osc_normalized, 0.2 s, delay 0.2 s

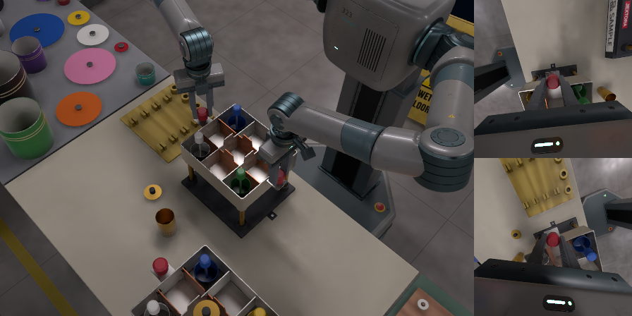R 519 -231 1038, 0 0 -100, -86 51 0, 33. L 520 72 1037, 0 0 -100, 100 -1 0, 33. Base. Camera 1089 481 2111, -40 -40 -82, -71 70 1

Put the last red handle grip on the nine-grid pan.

[0.000, 0.000, 0.000, 0.000, 0.000, 0.000, 0.64, 0.002, -0.001, -0.004, 0.000, 0.000, 0.000, 0.64, 0.000, 0.000, 0.000]
